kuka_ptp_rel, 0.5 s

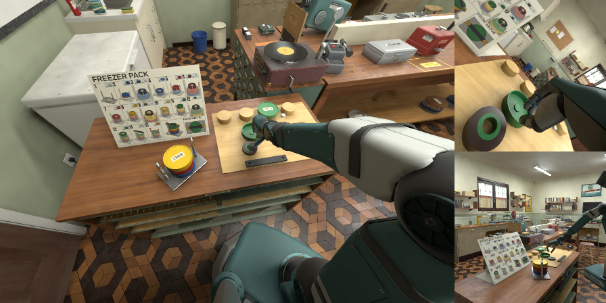R joints -38 8 129 -8 -8, 462 322 891, 25 9 -96, 70 67 24, 13, tips 15 33 124, 21 61 126, 4 61 126. Torso joints 481. Base. Head 30 56. Camera 2 208 1421, 49 28 -83, 49 -87 0

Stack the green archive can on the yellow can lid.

PTP_REL {A1 -0.09, A2 4.74, A3 1.65, A4 -6.35, A5 0.05}
GRIP(12.9)
